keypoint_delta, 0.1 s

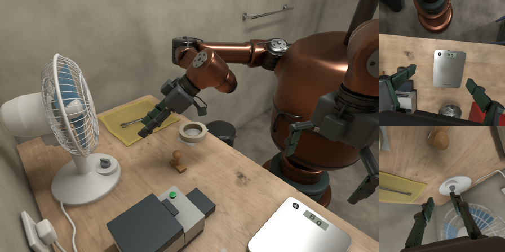R -137 409 544, -71 71 -1, 2 0 -100, 52. L 277 371 312, 0 100 0, 52 0 -85, 138. Camera 565, 0 60 80, 100 1 0

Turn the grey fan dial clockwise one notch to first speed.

done
